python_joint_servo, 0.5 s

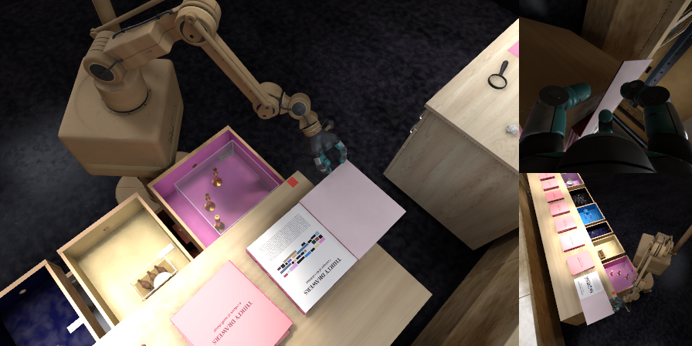R joints 9 57 146 -38 51 59, 738 -213 60, 55 -56 -62, 33 -53 78, 46, tips 0 -34 119, 29 17 120, -29 17 119. Torso joints 226. Camera 500 -816 1151, 0 45 -89, 100 4 2
arm.servo_j([0.152, 0.989, 2.541, -0.657, 0.890, 1.023])
arm.gripper.move(0.046)
arm.move_thumb(0.000, -0.034, 0.119)
arm.move_index(0.029, 0.017, 0.120)
arm.move_middle(-0.029, 0.017, 0.119)
torso.move(0.226)

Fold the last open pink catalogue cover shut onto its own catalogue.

arm.servo_j([0.197, 1.059, 2.455, -0.624, 0.858, 0.995])
